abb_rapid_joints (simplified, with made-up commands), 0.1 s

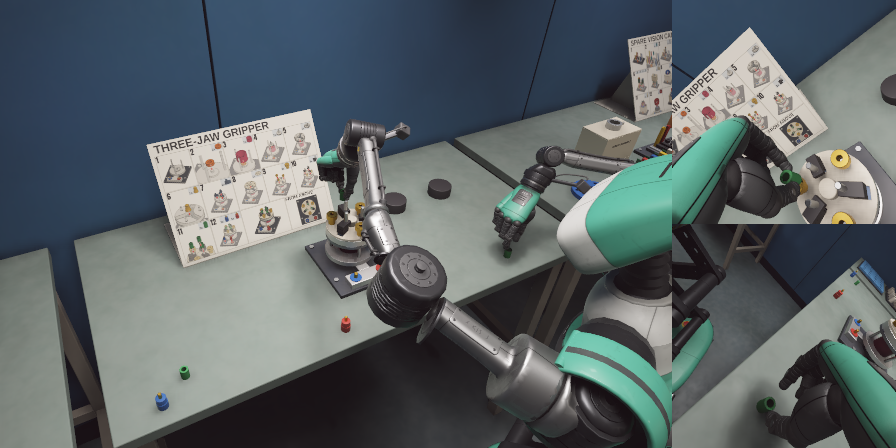R joints 107 99 -89 127 123 -73 -58, 361 -279 51, 0 0 -100, 13 99 0, 16, tips 15 25 124, 15 69 126, 6 44 74, -10 40 66, -21 39 60. L joints 123 15 -92 60 91 -68 26, 678 1 202, -1 -1 -100, -93 38 1, 4, tips 15 -32 124, 16 -57 126, 7 -44 66, -10 -41 59, -22 -40 53. Torso joints 164. Base. Camera 107 734 840, 49 -61 -62, -77 -64 2
T_ROB_R: MoveAbsJ [106.9,98.7,-89.0,127.0,123.2,-72.8,-58.0], v10, fine, tool0;
T_ROB_R: g_MoveTo 16.0;
T_ROB_R: Set_thumb [15.1,25.2,124.4];
T_ROB_R: Set_index [14.7,68.9,125.9];
T_ROB_R: Set_middle [6.5,43.5,73.6];
T_ROB_R: Set_ring [-9.7,40.3,65.6];
T_ROB_R: Set_little [-21.4,38.6,59.8];
T_ROB_L: MoveAbsJ [123.5,15.1,-92.4,60.1,91.3,-68.3,25.8], v10, fine, tool0;
T_ROB_L: g_MoveTo 3.8;
T_ROB_L: Set_thumb [15.1,-31.9,124.5];
T_ROB_L: Set_index [15.8,-57.5,125.5];
T_ROB_L: Set_middle [6.6,-43.9,66.2];
T_ROB_L: Set_ring [-9.8,-41.1,59.0];
T_ROB_L: Set_little [-21.5,-40.5,53.4];
Set_torso [163.7];
Set_base [0.0,0.0,0.0];

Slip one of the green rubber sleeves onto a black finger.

T_ROB_R: MoveAbsJ [107.0,98.6,-88.9,127.1,123.1,-72.8,-57.8], v10, fine, tool0;
T_ROB_R: g_MoveTo 15.8;
T_ROB_R: Set_thumb [15.5,25.6,124.4];
T_ROB_R: Set_index [14.5,68.7,125.8];
T_ROB_R: Set_middle [6.4,43.3,73.0];
T_ROB_R: Set_ring [-9.8,40.4,65.4];
T_ROB_R: Set_little [-21.0,39.1,59.5];
T_ROB_L: MoveAbsJ [122.1,11.4,-92.4,56.5,90.0,-66.9,26.1], v200, fine, tool0;
T_ROB_L: g_MoveTo 0.0;
T_ROB_L: Set_thumb [15.2,-38.7,122.6];
T_ROB_L: Set_index [16.7,-51.2,123.6];
T_ROB_L: Set_middle [6.6,-43.8,66.0];
T_ROB_L: Set_ring [-9.9,-41.2,58.9];
T_ROB_L: Set_little [-21.3,-40.5,53.3];
